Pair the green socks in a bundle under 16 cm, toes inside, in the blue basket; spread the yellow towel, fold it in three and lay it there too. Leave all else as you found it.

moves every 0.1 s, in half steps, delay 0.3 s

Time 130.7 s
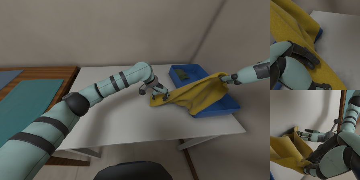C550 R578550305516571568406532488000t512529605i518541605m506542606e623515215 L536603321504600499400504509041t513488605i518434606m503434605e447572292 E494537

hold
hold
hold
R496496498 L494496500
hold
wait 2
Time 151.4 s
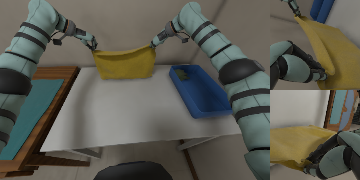C550 R529559384487571570412523460000t512529605i518542605m506542606e582543302 L442560377500591542401507485000t516467606i519459605m507458607e413546290 E494537

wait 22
R501510484494500498500 L501508482496500500500
R501524470488500499500 L502522466492500500500
R502536448482500497500 L501534446486500501500
R504546426474500495500 L502542426482500501500
R504544410470500493500e541506482 L504542410478500501500
R505538402468500494500 L503540402476500501500
R505538402464500496500 L503542400476500501500
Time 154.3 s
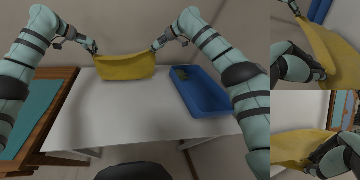C550 R529564378488576564412521458000t512530605i518542605m506542606e586546300 L443565371500593536401506484000t516467606i519459605m507458607e407552287 E494537

R504542408464498496500 L503544404474500501500
R504552416464498494500 L504552414472500501500
R504558422462500494500 L502560422472500501500
R505562428460500494500 L502564426472500501500
R503564430460500494500 L502564426472502501500
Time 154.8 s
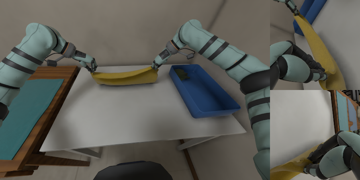C550 R532577352494592539413514453000t512530605i518542605m506542606e599547294 L445577345499599517402502483000t516467606i519459605m507458607e392561276 E494537

R503566430460500492500 L502566426472502501500
R505568428460500492500 L503566428472500501500
R503566430462500494500 L505568428472500501500
R503564432464500494500e496528500 L505566428472500501500
R503558436466500494500e496526500 L503558434474500503500
